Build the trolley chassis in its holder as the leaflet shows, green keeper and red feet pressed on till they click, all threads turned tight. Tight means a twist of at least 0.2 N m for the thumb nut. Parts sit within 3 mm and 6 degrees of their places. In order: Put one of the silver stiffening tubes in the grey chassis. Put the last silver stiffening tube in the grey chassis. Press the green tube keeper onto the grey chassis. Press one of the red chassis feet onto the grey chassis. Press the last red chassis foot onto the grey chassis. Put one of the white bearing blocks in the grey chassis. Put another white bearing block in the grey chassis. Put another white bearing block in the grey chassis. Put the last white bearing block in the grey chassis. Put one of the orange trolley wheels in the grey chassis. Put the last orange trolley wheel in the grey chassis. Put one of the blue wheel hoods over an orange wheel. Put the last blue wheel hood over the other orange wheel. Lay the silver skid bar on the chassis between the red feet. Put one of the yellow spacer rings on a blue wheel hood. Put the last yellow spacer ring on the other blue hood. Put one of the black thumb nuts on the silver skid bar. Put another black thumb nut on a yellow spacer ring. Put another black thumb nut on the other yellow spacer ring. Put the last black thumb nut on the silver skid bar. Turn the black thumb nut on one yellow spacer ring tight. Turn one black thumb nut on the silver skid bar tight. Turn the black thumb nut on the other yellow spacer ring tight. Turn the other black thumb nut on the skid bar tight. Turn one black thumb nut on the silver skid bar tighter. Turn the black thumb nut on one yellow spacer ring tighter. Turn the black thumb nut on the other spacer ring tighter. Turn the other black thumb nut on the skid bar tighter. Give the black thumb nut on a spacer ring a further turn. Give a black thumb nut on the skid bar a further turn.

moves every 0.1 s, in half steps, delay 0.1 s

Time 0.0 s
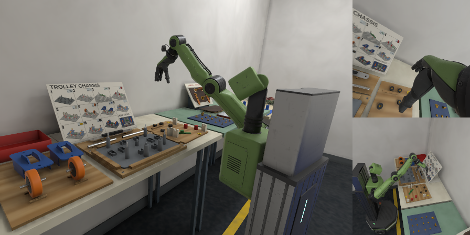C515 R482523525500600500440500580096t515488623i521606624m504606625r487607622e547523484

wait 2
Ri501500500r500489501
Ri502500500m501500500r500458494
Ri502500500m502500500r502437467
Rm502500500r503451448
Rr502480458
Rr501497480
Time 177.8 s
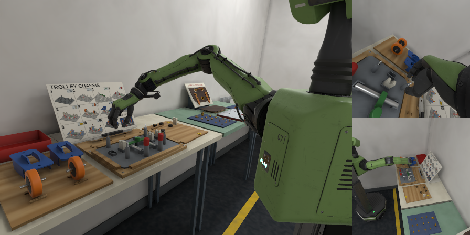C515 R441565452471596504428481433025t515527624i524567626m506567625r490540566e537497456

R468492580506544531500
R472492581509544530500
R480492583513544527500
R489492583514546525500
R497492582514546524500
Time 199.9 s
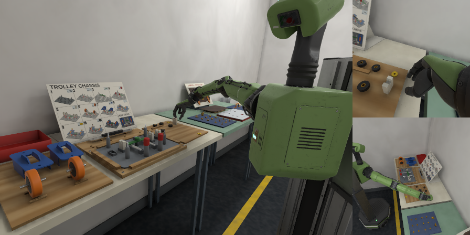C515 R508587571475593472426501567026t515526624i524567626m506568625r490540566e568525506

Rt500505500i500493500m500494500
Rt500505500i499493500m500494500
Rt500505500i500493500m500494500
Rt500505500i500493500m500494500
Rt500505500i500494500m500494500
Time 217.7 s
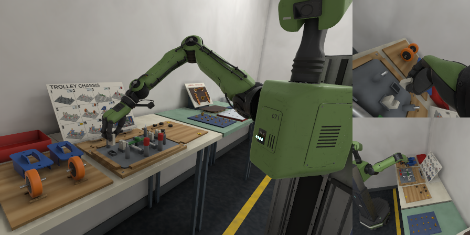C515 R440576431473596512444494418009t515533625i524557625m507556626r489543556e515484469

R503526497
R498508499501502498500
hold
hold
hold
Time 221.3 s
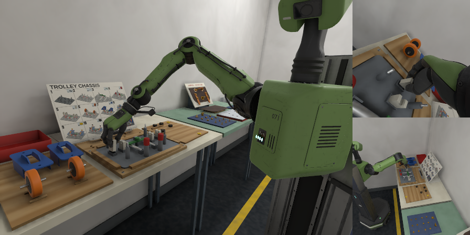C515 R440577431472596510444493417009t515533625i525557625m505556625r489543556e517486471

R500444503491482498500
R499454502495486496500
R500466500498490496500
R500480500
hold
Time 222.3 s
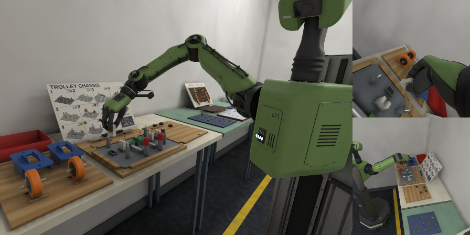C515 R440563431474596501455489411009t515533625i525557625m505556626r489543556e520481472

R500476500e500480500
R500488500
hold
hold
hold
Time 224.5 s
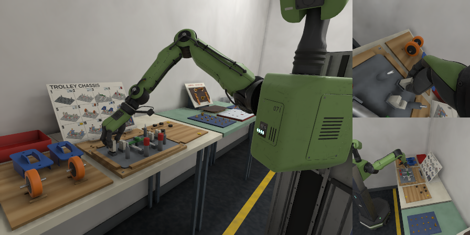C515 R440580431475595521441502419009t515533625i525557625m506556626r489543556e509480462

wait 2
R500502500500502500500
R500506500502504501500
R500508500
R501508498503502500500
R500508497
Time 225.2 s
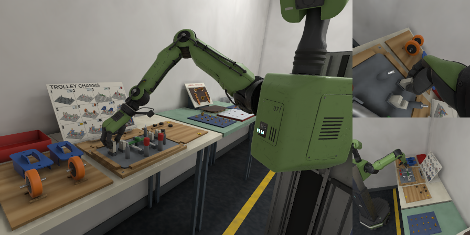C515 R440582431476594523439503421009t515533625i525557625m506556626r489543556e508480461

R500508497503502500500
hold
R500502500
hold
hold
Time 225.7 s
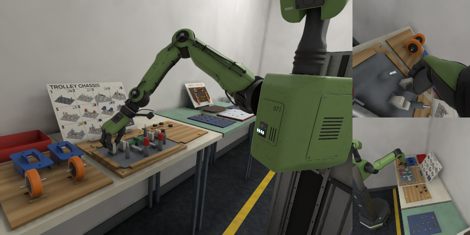C515 R440583431476594524438504421009t515533625i525557625m506556626r489543556e507480460

R500506497501500498500
R498514496504502498500
R498512496504502498500
hold
hold
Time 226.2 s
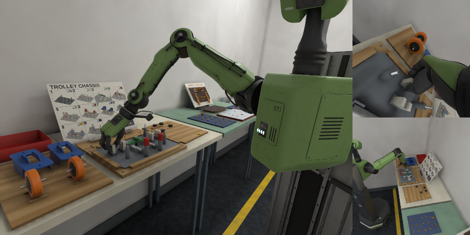C515 R440584430477594526438507422009t515533625i524557625m506556625r489543556e505480457

hold
hold
Rt500510498i499496499m500496499
Rt500501500i500499500m500499500
Rt500499500i500502500m500501500
Rt500498500i500503500m500503500
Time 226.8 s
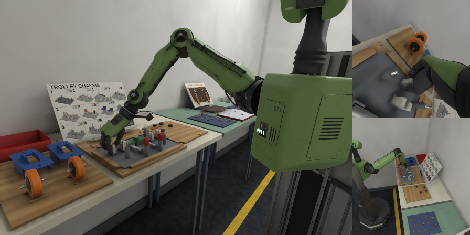C515 R440584430477594526438507422011t514530625i525557625m506557626r489543556e505480457

Rt500497500i500504500m500504500
Rt500494499i500507500m500509500r500499502
Rt501497499i500507500r500499505
Rr501499505
Ri499502500r501499506
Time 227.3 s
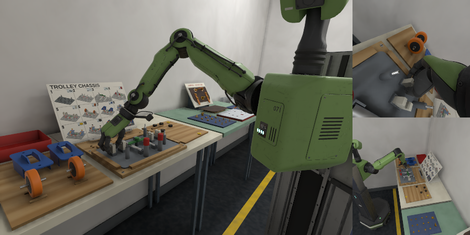C515 R440585430477594526438507422025t515526624i524566625m506566626r490541560e505480457

Rt500501500r500499505
R500484500496496502500r500499504
R500456503490490505500
R499434504485484502500r500500501
R499418507480478496500
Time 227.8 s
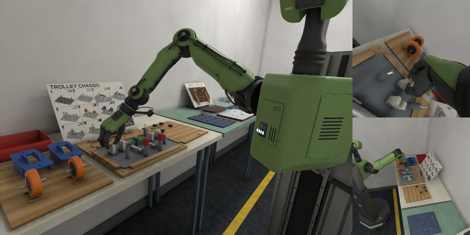C515 R440576430474595519443500418025t515527624i523566625m506567626r490540566e511479464

R492426515476488487500
R486452525476512479500
R485478529477528475500
R486492528481534476500
R487500524486530480500
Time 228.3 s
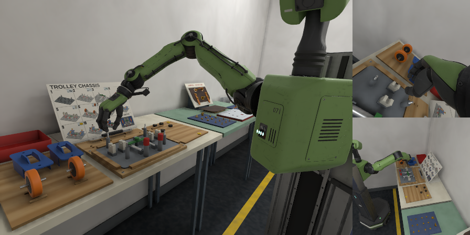C515 R437565436493600498431494428024t515527624i523566625m506567626r490540566e515480469

R491502516489522485500
R494502510492514491500
hold
R500502500500502500500
hold
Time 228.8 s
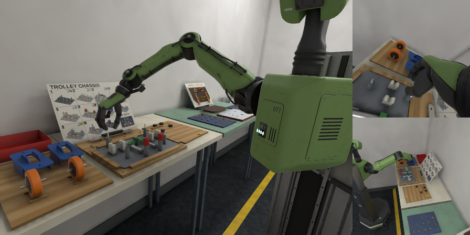C515 R436565438499600493425495434024t515527624i523566625m506567626r490540566e515481469

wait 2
B500500501
B500500510
B500500526
R500498497 B500500543
B500500556
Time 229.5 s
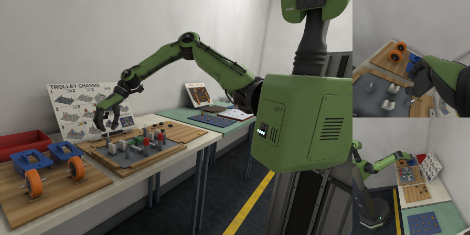C515 R434565430499600493428494430024t515527624i523566625m506567626r490540566e508481463

R499500496 B500500562
R500500497 B500500562
B500500556
B500500545
B500500528
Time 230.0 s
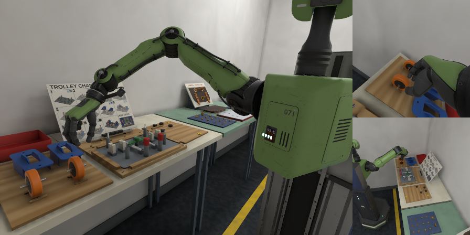C515 R426565393500600493445495416024t515527624i523566625m506567626r490540566e492481443

B500500511
R500500504
hold
hold
hold
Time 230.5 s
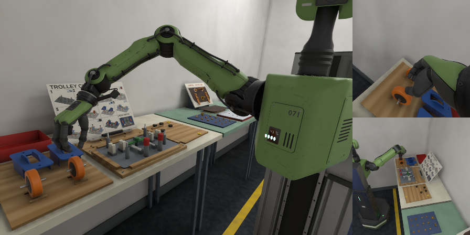C515 R425565388501600493448495415024t515527624i523566625m506567626r490540566e491481441

R498500501499502498500t500499500i500501500m500501499
R493498511497510490500t500493500i500507500m500507499
R486500520496518482500m500507500
R489516516498518485500
R494528509500514493500
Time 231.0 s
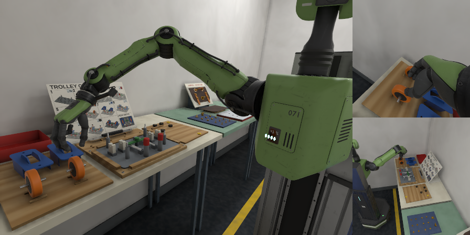C515 R424567391509599490439498421037t515521624i523573625m506573625r490540566e490483441

R497522502
hold
hold
R502498499
hold
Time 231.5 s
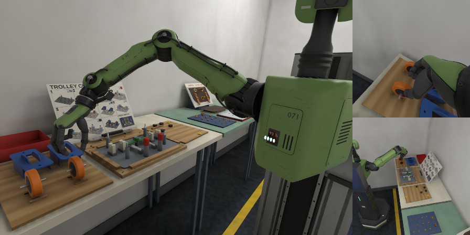C515 R423569392510599490437499422038t515520624i523573625m506574625r490540566e489485441

hold
hold
R499520498504502502500
R499538498506504506500
R502542499507502508500
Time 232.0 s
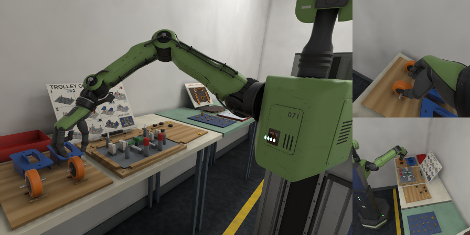C515 R423574391508599493436499423038t515520624i523573625m506574625r490540566e488486440

R502536499507502508500
R502528499506502506500
R503520498505500504500
R501510497502500503500
R499504498501500502500
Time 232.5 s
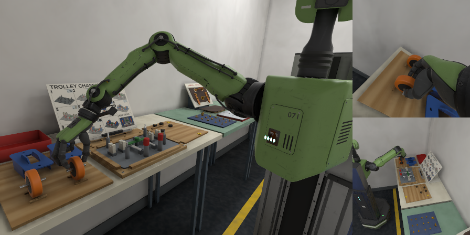C515 R423580391503600497435500424038t515520624i523573625m506574625r490540566e487487438

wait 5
R502500499
hold
hold
hold
Rt500505500i500496500m500495500
hold
Rt500505500i500496500m500495500
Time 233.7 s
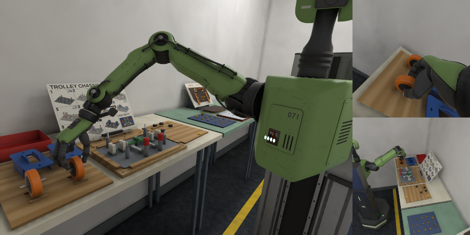C515 R424581391503600497435500424034t515522624i523571625m506571625r490540566e487487438

Rt500504500i500496500m500495500
Rt500504500i500496500m500495500
Rt500504500i500496500m500495500
Rt500504500i500496500m500495500
Rt500499500i500496500m500495500
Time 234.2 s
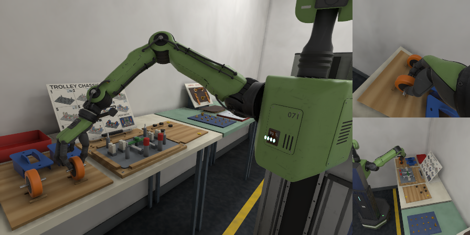C515 R424581391503600497435500424021t515528624i523565625m506564625r490540566e487487438

Ri500496500m500500499
Ri500496500m500501499
Rt500501500i500496500
Rt500509498i500498499m500495499
Rt501517496i499495498m500491498r500500497
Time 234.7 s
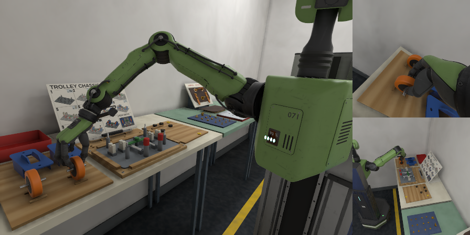C515 R423581391503600497435500424020t515526625i524561626m506563625r490540566e487487438

Rt502523492i498491496m500489496
R500490500497498499500t502521493r500500497
R500470500495494499500t502521493i498489496m499489495r500500497
R500448500492488498500
R500432500493484497500r500500497
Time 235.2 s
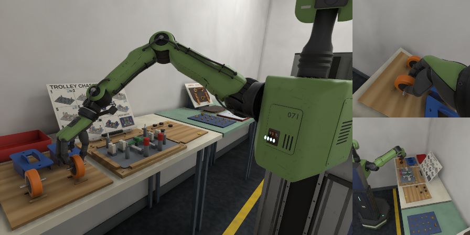C515 R424575391504600494439498421016t515529624i523561625m506561625r490540561e488486440

R498422501494484494500
R500414500494486494500r500501497
R511422495496482498500
R528444488497476502500
R535470484496476505500r500501498
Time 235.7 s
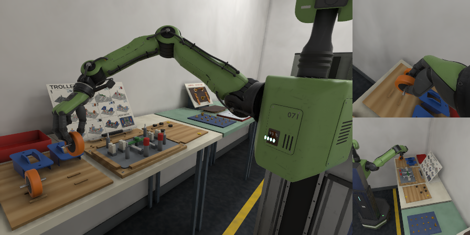C515 R426555390507599491454495411016t515529624i523561625m506561625r490541557e493480442

R533488485497480507500
R524496490498486504500
hold
hold
R500500500500500500500
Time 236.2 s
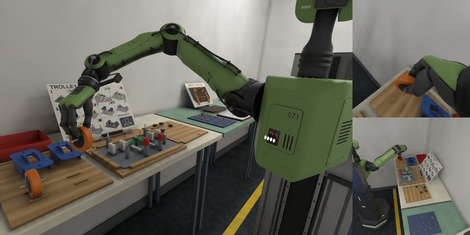C515 R431554388505599490464492407016t515529624i523561625m506561625r490542556e495479444

hold
B500500496
B500500483
B500500466
B500500450
R501498504498500501500 B500500440
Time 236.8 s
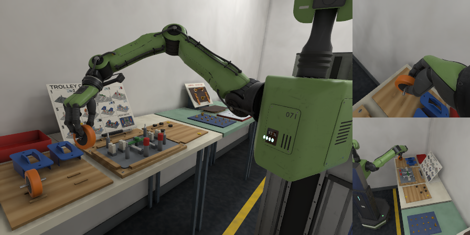C515 R432554399504599489457492410016t515529624i523561625m506561625r490542556e501479452

B500500435
B500500438
B500500446
B500500459
B500500475
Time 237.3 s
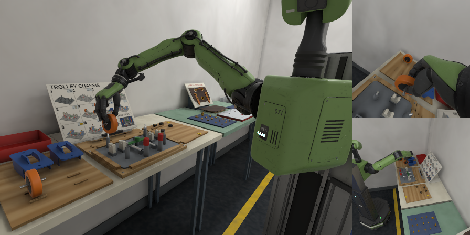C515 R441554435501599488438491422016t515529624i523561625m506561625r490542556e519479471

hold
R500498494
hold
hold
Ri499490497m499488495r500501500
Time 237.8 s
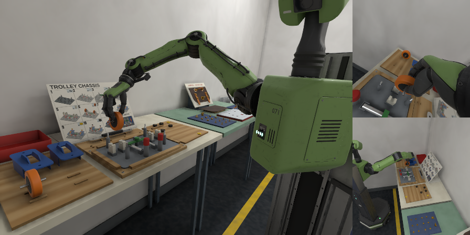C515 R442553438501599488436492423016t515529624i523561625m506561625r490542556e521479472

hold
R500500500
hold
hold
R508506488507492498500
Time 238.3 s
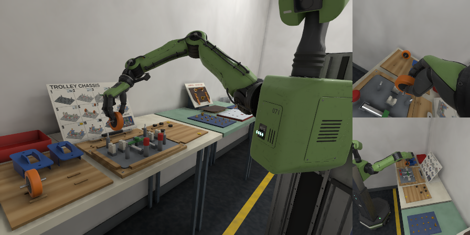C515 R442554438501599488436492423016t515529624i524561625m506561625r490543556e521479472

R511516478512486495500
R507540482510492498500
R502564491506504502500
R503568500505508504500
R502556501506508502500
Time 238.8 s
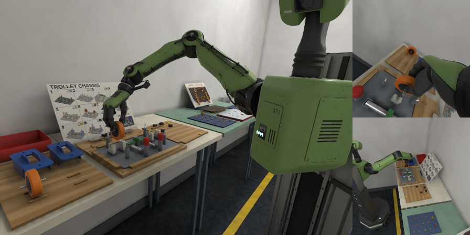C515 R444568436502600497438498422016t515529624i524561625m506561625r490543556e516480469

R501542498504508501500
R500530497504508501500
R498516499
R500504500t501520494
hold
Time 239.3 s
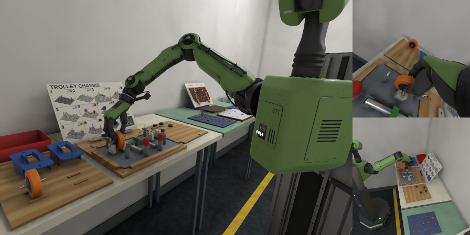C515 R444573436501600499435500424016t515529624i524561625m506561625r490543556e514482468

hold
hold
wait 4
R498504499503500503500
R500508497505498504500
R500508497
